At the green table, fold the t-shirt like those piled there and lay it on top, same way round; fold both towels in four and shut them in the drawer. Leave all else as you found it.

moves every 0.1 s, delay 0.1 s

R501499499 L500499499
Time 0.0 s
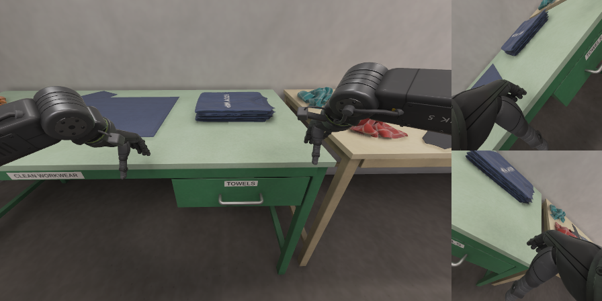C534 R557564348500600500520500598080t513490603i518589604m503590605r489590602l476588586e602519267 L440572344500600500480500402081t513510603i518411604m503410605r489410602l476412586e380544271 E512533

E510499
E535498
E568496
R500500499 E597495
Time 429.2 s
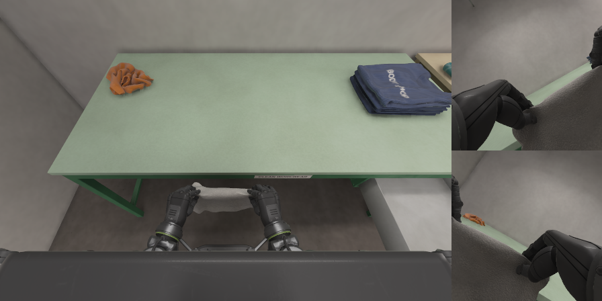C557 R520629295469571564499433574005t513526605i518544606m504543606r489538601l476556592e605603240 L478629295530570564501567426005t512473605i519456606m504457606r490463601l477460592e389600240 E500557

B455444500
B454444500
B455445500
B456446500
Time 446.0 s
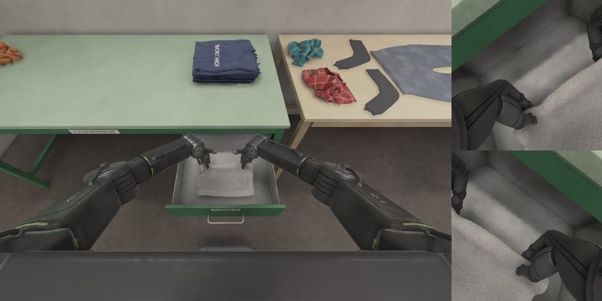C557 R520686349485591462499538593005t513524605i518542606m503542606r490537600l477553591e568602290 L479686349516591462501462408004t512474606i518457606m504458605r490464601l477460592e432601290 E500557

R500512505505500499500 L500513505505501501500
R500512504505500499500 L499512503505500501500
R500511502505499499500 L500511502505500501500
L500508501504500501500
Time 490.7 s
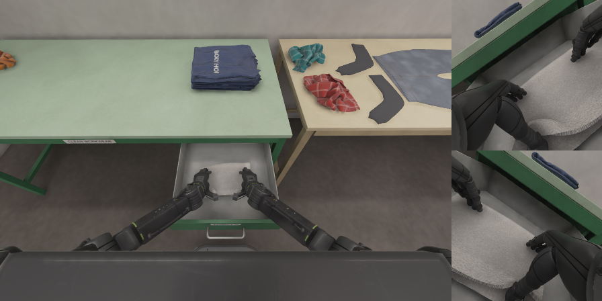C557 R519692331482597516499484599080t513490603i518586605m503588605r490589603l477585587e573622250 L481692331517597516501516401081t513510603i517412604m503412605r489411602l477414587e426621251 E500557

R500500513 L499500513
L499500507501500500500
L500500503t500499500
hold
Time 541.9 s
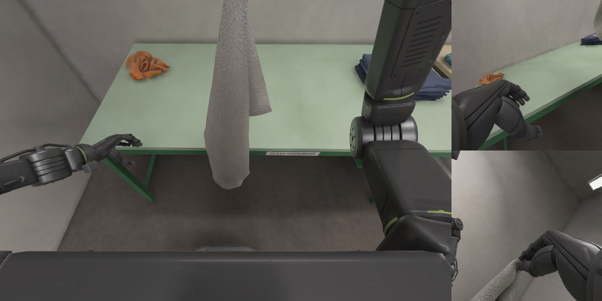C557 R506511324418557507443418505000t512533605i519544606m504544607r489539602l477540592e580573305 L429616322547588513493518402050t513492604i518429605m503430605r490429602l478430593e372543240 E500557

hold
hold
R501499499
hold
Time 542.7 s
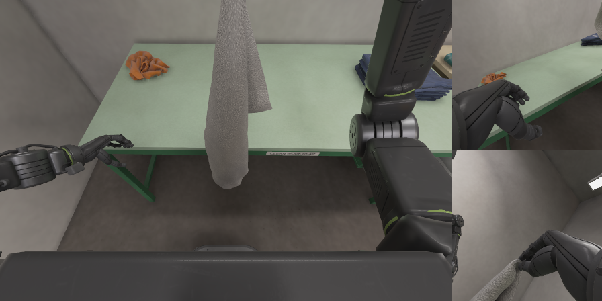C557 R506510324418557507443418505000t512533605i519544606m504544607r489539602l477540592e579572306 L425614319547588512493517402050t513492604i518429605m503430605r490429602l478430593e372538238 E500557

hold
hold
hold
hold
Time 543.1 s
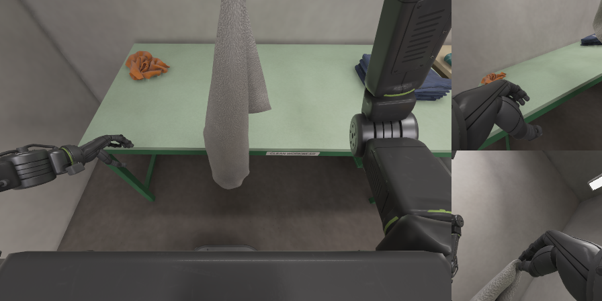C557 R506510324418557507443418505000t512533605i519544606m504544607r489539602l477540592e579572306 L425614319547588512493517402050t513492604i518429605m503430605r490429602l478430593e372538238 E500557

B502500500
B509500500
B520500499
B532500499
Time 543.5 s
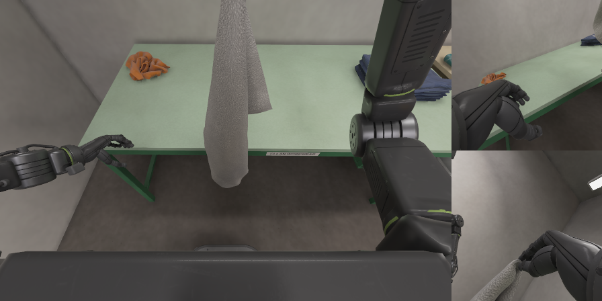C557 R506510324418557508443418505000t512533605i519544606m504544607r489539602l477540592e579572307 L425614320547588512493518402050t513492604i518429605m503430605r490429602l478430593e372539239 E500557

B541500499
B548499498
B552499498
B553499498
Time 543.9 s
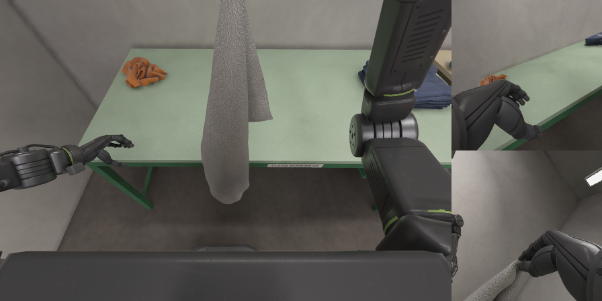C557 R506510324418557507443418505000t512533605i519544606m504544607r489539602l477540592e579572306 L425614320547588512493517402050t513492604i518429605m503430605r490429602l478430593e372539238 E500557

B552500498
B549500498
B543500499
B535499499
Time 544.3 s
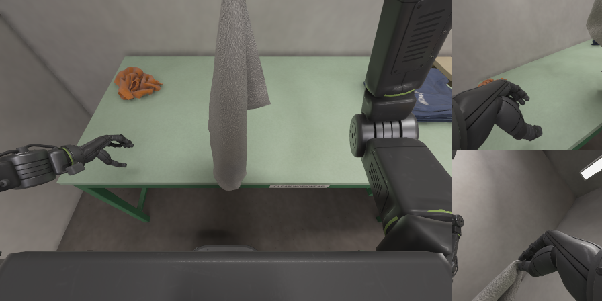C557 R506510324418557507443418505000t512533605i519544606m504544607r489539602l477540592e579572305 L425614319546588512493517402050t513492604i518429605m503430605r490429602l478430593e372538237 E500557

B526500499
B515500499
hold
hold
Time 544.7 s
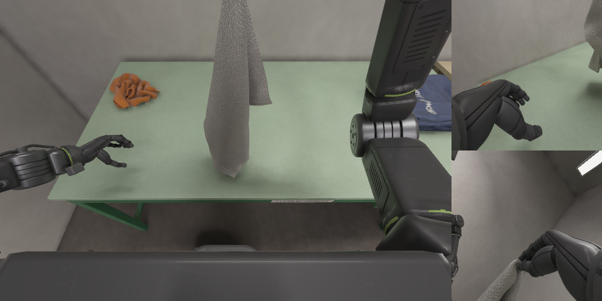C558 R506510323418557507443418505000t512533605i519544606m504544607r489539602l477540592e579572304 L425614319546588512493517402050t513492604i518429605m503430605r490429602l478430593e372538236 E500557

hold
hold
hold
hold
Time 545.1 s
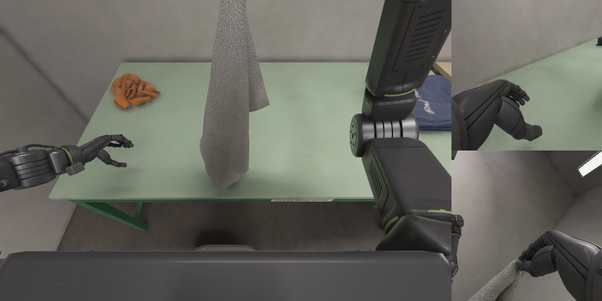C557 R506510324418557508443418505000t512533605i519544606m504544607r489539602l477540592e579572307 L425614320547588512493518402050t513492604i518429605m503430605r490429602l478430593e372538239 E500557

hold
hold
hold
hold
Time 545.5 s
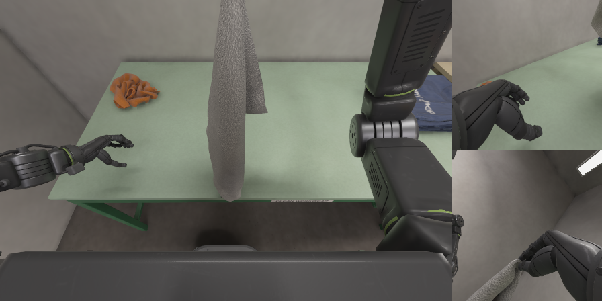C557 R506510324418557507443418505000t512533605i519544606m504544607r489539602l477540592e579572306 L425614319547588512493517402050t513492604i518429605m503430605r490429602l478430593e372538238 E500557

hold
hold
hold
hold
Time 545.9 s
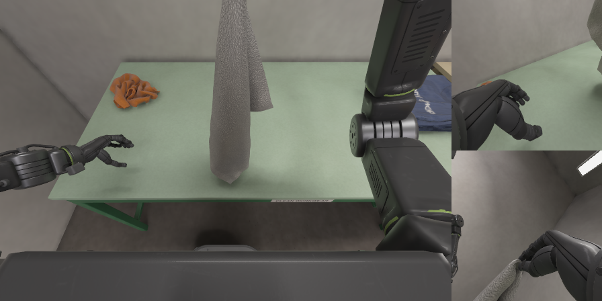C557 R506510324418557507443418505000t512533605i519544606m504544607r489539602l477540592e579572306 L425614319547588512493517402050t513492604i518429605m503430605r490429602l478430593e372538238 E500557

hold
hold
hold
hold
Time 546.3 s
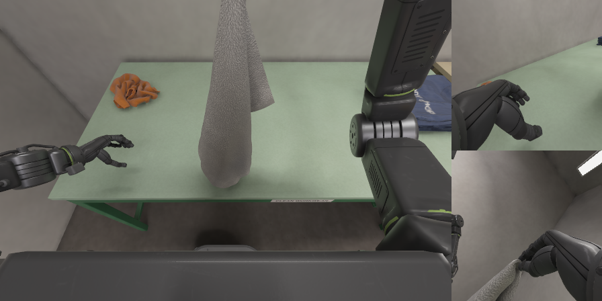C557 R506510324418557507443418505000t512533605i519544606m504544607r489539602l477540592e579572306 L425614319547588512493517402050t513492604i518429605m503430605r490429602l478430593e372538238 E500557

hold
hold
hold
hold
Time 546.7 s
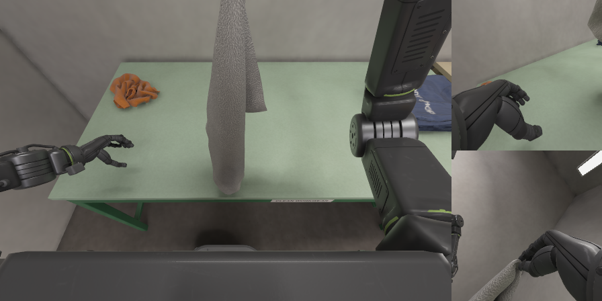C557 R506510324418557507443418505000t512533605i519544606m504544607r489539602l477540592e579572306 L425614319547588512493517402050t513492604i518429605m503430605r490429602l478430593e372538238 E500557

hold
hold
hold
hold
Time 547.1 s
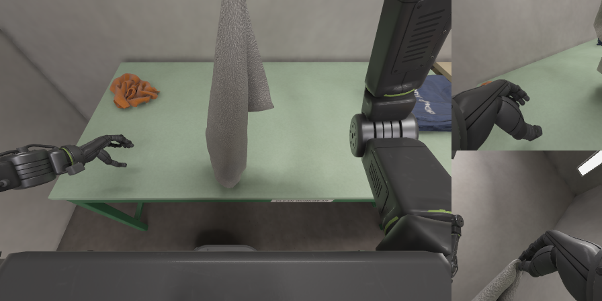C557 R506510324418557507443418505000t512533605i519544606m504544607r489539602l477540592e579572306 L425614319547588512493517402050t513492604i518429605m503430605r490429602l478430593e372538238 E500557

hold
hold
hold
hold
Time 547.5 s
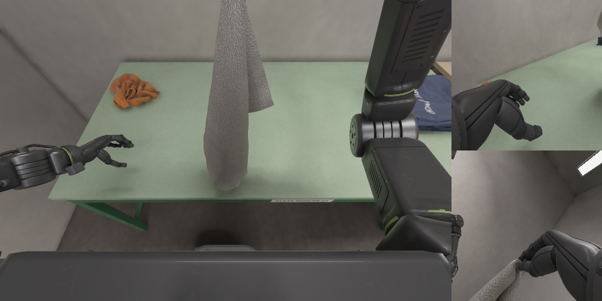C557 R506510324418557507443418505000t512533605i519544606m504544607r489539602l477540592e579572306 L425614319547588512493517402050t513492604i518429605m503430605r490429602l478430593e372538238 E500557

hold
hold
hold
hold
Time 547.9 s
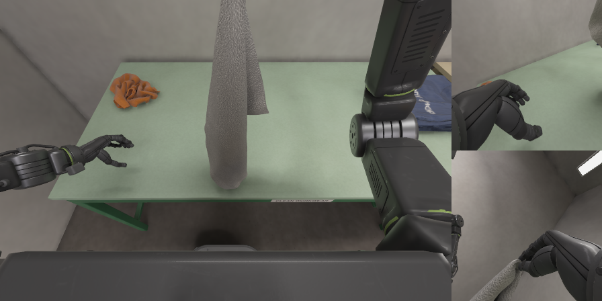C557 R506510324418557507443418505000t512533605i519544606m504544607r489539602l477540592e579572306 L425614319547588512493517402050t513492604i518429605m503430605r490429602l478430593e372538238 E500557

hold
hold
hold
hold
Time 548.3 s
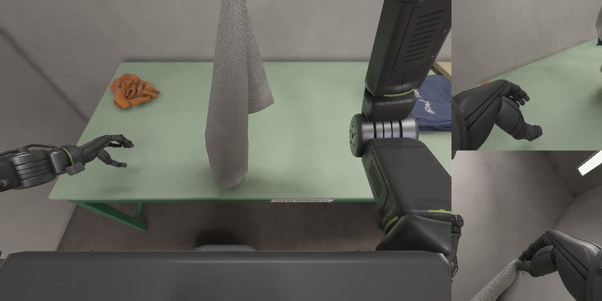C557 R506510324418557507443418505000t512533605i519544606m504544607r489539602l477540592e579572306 L425614319547588512493517402050t513492604i518429605m503430605r490429602l478430593e372538238 E500557

hold
hold
hold
hold
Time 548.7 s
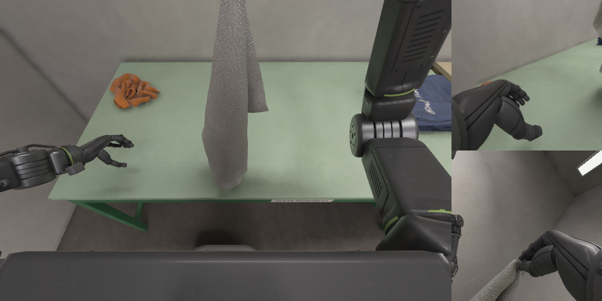C557 R506510324418557507443418505000t512533605i519544606m504544607r489539602l477540592e579572306 L425614319547588512493517402050t513492604i518429605m503430605r490429602l478430593e372538238 E500557

hold
hold
R504505505500502500500
R507511510500504500500
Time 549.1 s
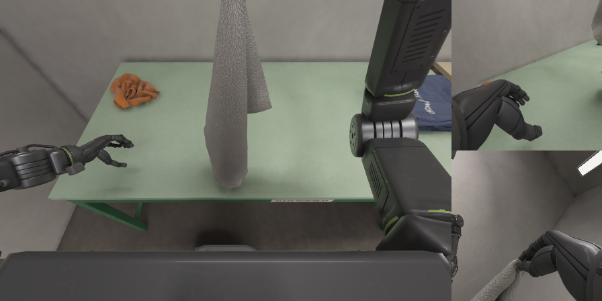C557 R506510324418557507443418505000t512533605i519544606m504544607r489539602l477540592e579572306 L425614319547588512493517402050t513492604i518429605m503430605r490429602l478430593e372538238 E500557

R511517515500506500500
R514520515500507500500
R517523514500508500500
R519525512500508500500
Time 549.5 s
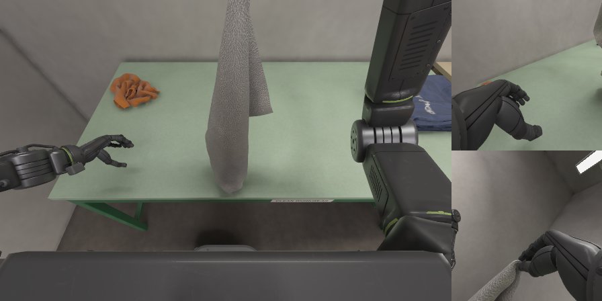C557 R508514328419557511443418508000t512533605i519544606m504544607r489539602l477540592e581575304 L425614319547588512493517402050t513492604i518429605m503430605r490429602l478430593e372538238 E500557

R521527509500508500500
R522528506500508500500
R525530502500509499500
R528532499500510498500
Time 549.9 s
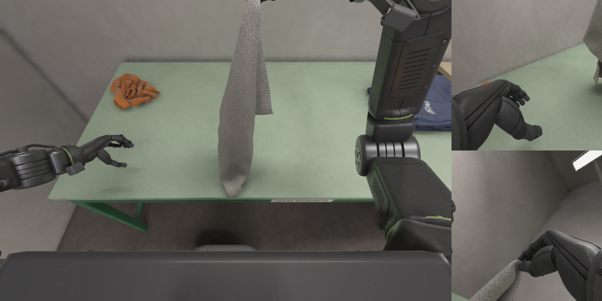C557 R514522332420557518444418513000t512533605i519544606m504544607r489539602l477540592e586582298 L425614319547588512493517402050t513492604i518429605m503430605r490429602l478430593e372538238 E500557

R532535497500512498500
R536538497499512498500
R540541496499513498500
R543543496499512498500
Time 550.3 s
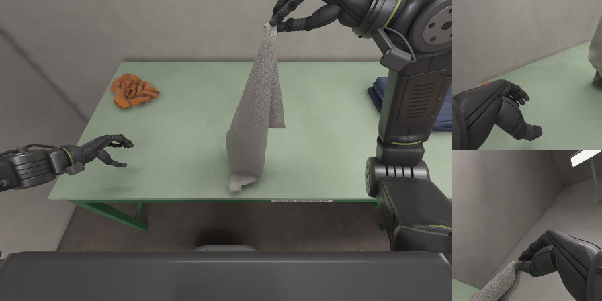C557 R523533333424558528445419520000t512533605i519544606m504544607r489539602l477540592e593591288 L425614319547588512493517402050t513492604i518429605m503430605r490429602l478430593e372538238 E500557

R545545496499512498500
R546546496499512498500
R545546496499513497500e507527447
R545545495499513497500
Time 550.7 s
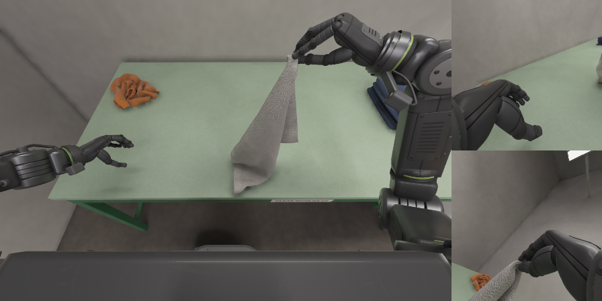C557 R537547332429560537447420528000t512533605i519544606m504544607r489539602l477540592e599600272 L425614319547588512493517402050t513492604i518429605m503430605r490429602l478430593e372538238 E500557

R543545495499514497500
R543545494498515498500
R542545493498515498500
R543545493498516498500
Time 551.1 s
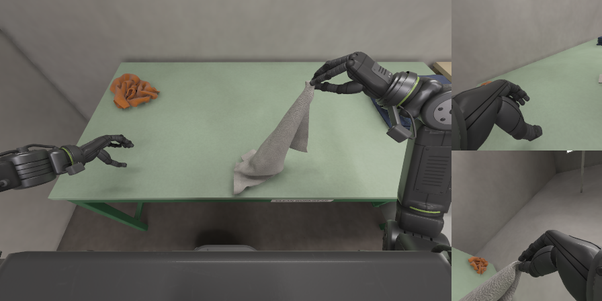C557 R551561332437561547450421536000t512533605i519544606m504544607r489539602l477540592e599608256 L425614319547588512493517402050t513492604i518429605m503430605r490429602l478430593e372538238 E500557

R542545492498516498500
R542545492498516497500
R542545491497516498500
R541545491497516498500
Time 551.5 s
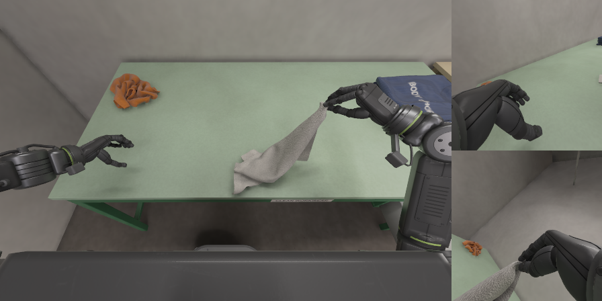C557 R564576330446563556456423546000t512533605i519544606m504544607r489539602l477540592e596613240 L425614320547588512493517402050t513492604i518429605m503430605r490429602l478430593e372538238 E500557

R540545490497516498500
R538544490498516497500
R537543491497515498500
R536542491496513499500
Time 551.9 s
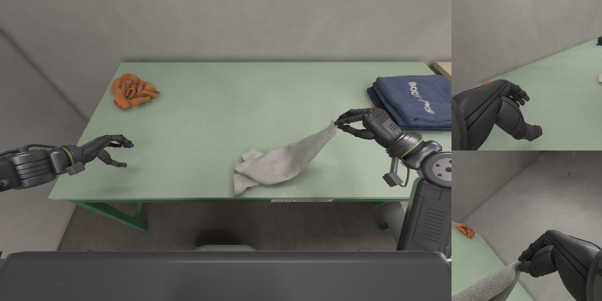C557 R577590328458566562463425555000t512533605i519544606m504544607r489539602l477540592e589616228 L425614320547588512493517402050t513492604i518429605m503430605r490429602l478430593e372538238 E500557

R535541491496512500500
R534541491496511500500
R533541491495511501500
R532540491495511501500
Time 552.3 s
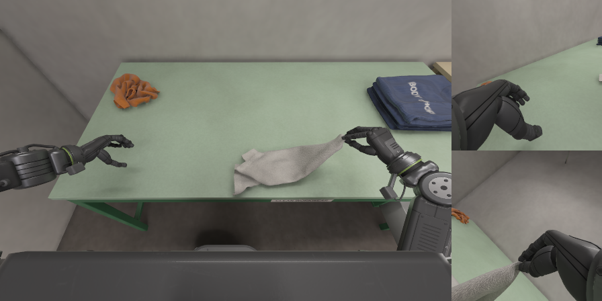C557 R588603326467568565471427562000t511533605i519544606m504544607r489539602l477540592e584618222 L425614320547588512493517402050t513492604i518429605m503430605r490429602l478430593e372538239 E500557

R531539491495511501500
R530537491495511500500
R530535491495511500500
R529532491495510500500
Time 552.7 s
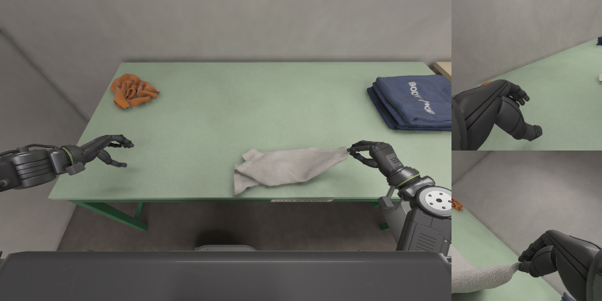C557 R598615323473571565479430569000t511533605i519544606m504544607r489539602l477540592e581618219 L425614320546588512493517402050t513492604i518429605m503430605r490429602l478430593e372538239 E500557

R527530491496509501500
R527528491496508501500
R526526491497508501500
R525524491496507501500
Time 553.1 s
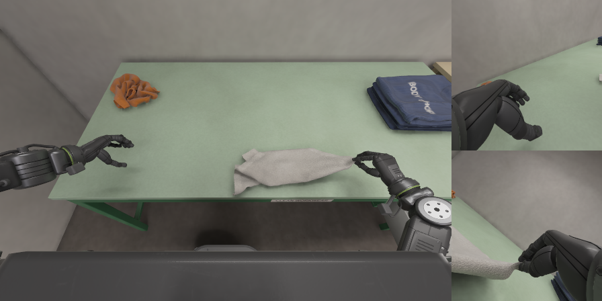C557 R607626321479574564487433573000t511533605i519543606m504544607r489539602l477540592e579618218 L425614320546588512493517402050t513492604i518429605m503430605r490429602l478430593e372538239 E500557

R524522491496507501500
R524521491496507502500
R523519492497507502500
R521517492497506501500
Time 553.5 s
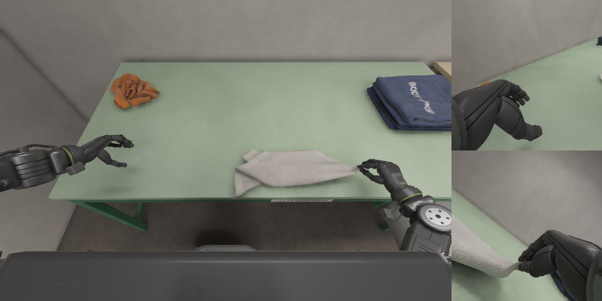C557 R615633318483576562494436577000t511533605i519543606m504544607r489539602l477540592e579618218 L425614320546588512493517402050t513492604i518429605m503430605r490429602l478430593e372538239 E500557

R516512494498505501500
hold
hold
hold
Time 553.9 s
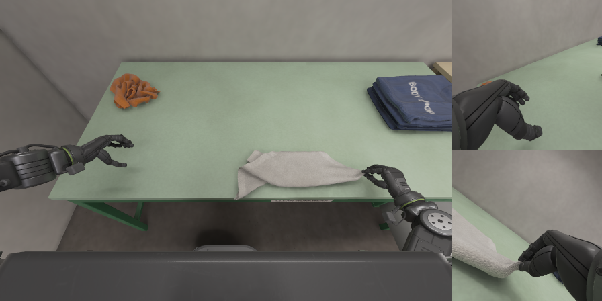C557 R620637316485578561499438578000t511533605i519543606m504544607r489539602l477540592e580618218 L425614320546588512493517402050t513492604i518429605m503430605r490429602l478430593e372538239 E500557

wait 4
R499500500
hold
hold
hold
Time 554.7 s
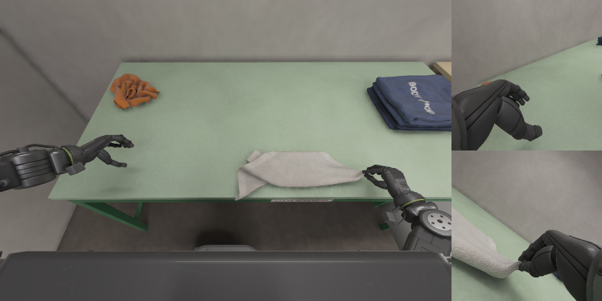C557 R621638316485578561499438579000t511533605i519543606m504544607r489539602l477540592e579618218 L425614320546588512493517402050t513492604i518429605m503430605r490429602l478430593e372538239 E500557

hold
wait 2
Le499504496
hold
L504500504500501501500t500499500r500503500l499499499
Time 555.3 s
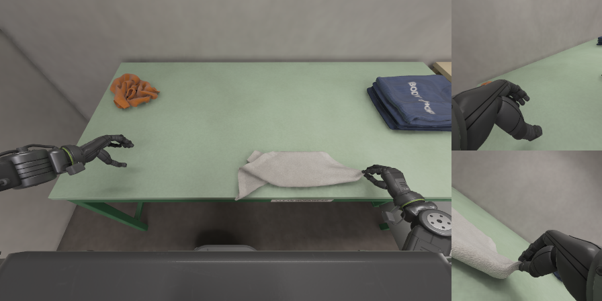C557 R621638317485578561499438579000t511533605i519543606m504544607r489539602l477540592e579618218 L425614320546588512493517402050t513492604i518429605m503430605r490429602l478430593e372539238 E500557

L512501515502504504500t500491500i500505500m500502500l499500499e499515513
L521503526503507506500t500498500i500501500m500501500r500501500l499498499e499536519
L526504533504509508500t500493500i500504500m500502500r500501500l499499498e501568512
L528504534503510508500t500502500i500501500
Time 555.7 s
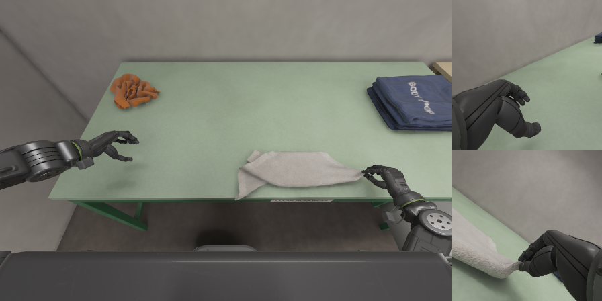C557 R621638317485578561499438579000t511533605i519543606m504544607r489539602l477540592e579618218 L429615325543589512488519403044t513487604i518432605m503431605r490431602l477432593e372543241 E500557

R500499499 L529504532503511508500i500501500l500499499
L532504529503512508500m500501500l500499499
L536504526504513509500
L538504522504512509500
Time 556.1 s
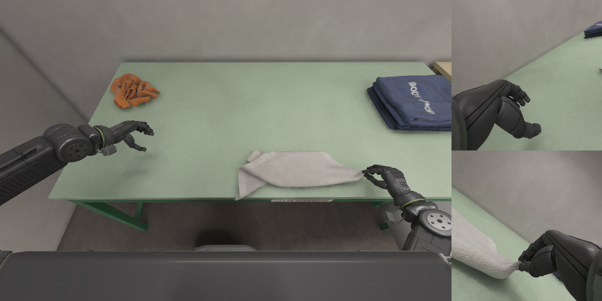C557 R621638317486578561499438579000t511533605i519543606m504544607r489539602l477540592e580618218 L438617335536593510475520405044t513489604i518433605m503432605r490432602l477431592e375570245 E500557

L538505517505512509500
L538505511505512508500
L537506506505514506500
L537506502505516505500
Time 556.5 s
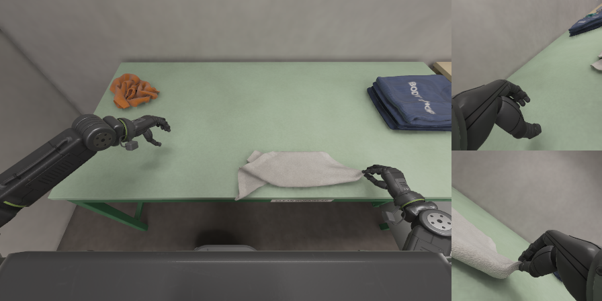C557 R620638316486578561499438579000t511533605i519543606m504544607r489539602l477540592e579618218 L449619341529595510461521411044t513489604i518433605m503432605r490432602l477431591e382584254 E500557

L538507500505518504500
L539508499505519503500
L540509499505519502500
L541510499505519502500
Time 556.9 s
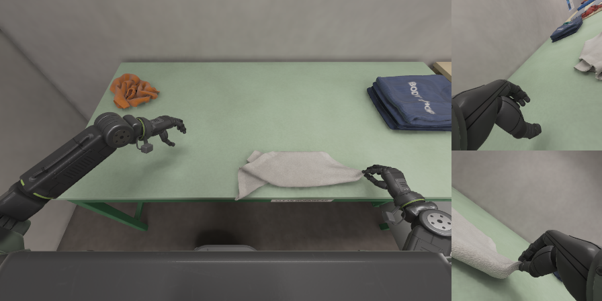C557 R620638316485578561499438579000t511533605i519543606m504544607r489539602l477540592e579618218 L461621341526596509443523421044t513489604i518433605m503432605r490432602l477431591e388590261 E500557

L542510499506519502500
L543510499505520503500
L544511499505520503500
L545511499505519502500
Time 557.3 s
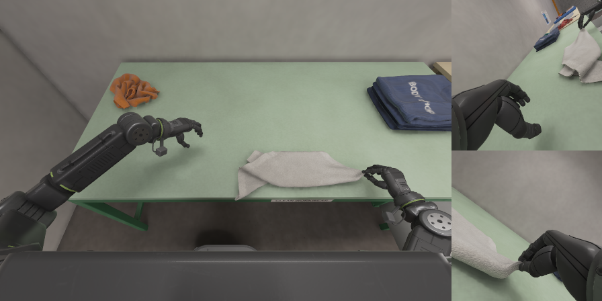C557 R620638316485578561499438579000t511533605i519543606m504544607r489539602l477540592e579618218 L474625341526596509428525436044t513489604i518433605m503432605r490432602l477431591e395594267 E500557

L546512499505519502500
L546512499505519502500
L547512499506519503500
L543511499505517502500
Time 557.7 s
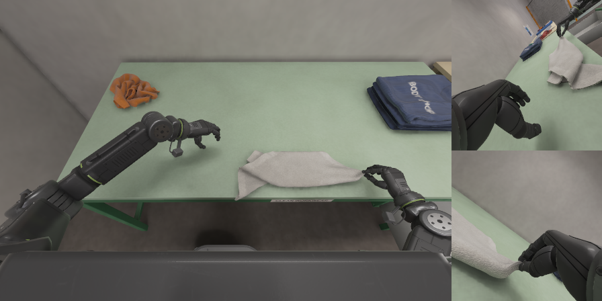C557 R620638316485578561499438579000t511533605i519543606m504544607r489539602l477540592e579618218 L488629341525596509415526454044t513489604i518433605m503432605r490432602l477431591e404598275 E500557

L530507499
L515503499502506501500
hold
hold
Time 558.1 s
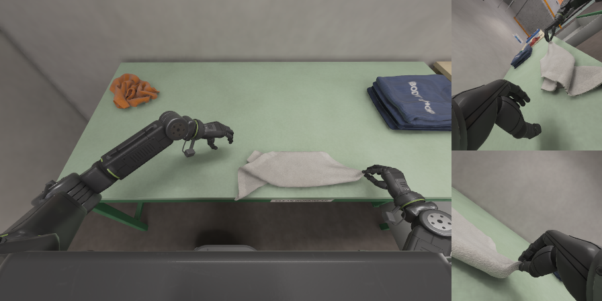C557 R620638316485578561499438579000t511533605i519543606m504544607r489539602l477540592e579618218 L497631341524597509410526466044t513489604i518433605m503432605r490432602l477431591e411600280 E500557

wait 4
L498499500
hold
hold
hold
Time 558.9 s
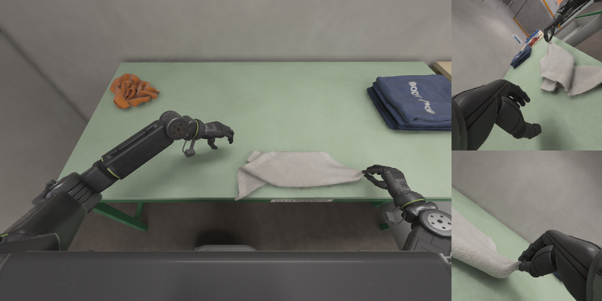C557 R620638316485578561499438579000t511533605i519543606m504544607r489539602l477540592e579618218 L497631342524597509410526466044t513489604i518433605m503432605r490432602l477431591e412600281 E500557

L499500499
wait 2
L514503493501502496500
L528506488502503493500
L539509484503504490500
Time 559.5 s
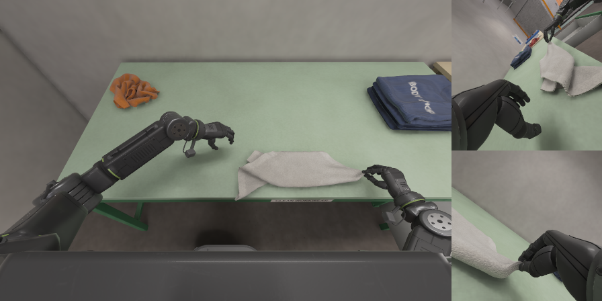C557 R620638316485578561499438579000t511533605i519543606m504544607r489539602l477540592e579618218 L499632341526596509410527467044t513489604i518433605m503432605r490432602l477431591e412600281 E500557

L541511483504504489500
L538511484504505488500
L533511486504505488500
L526511490504505488500
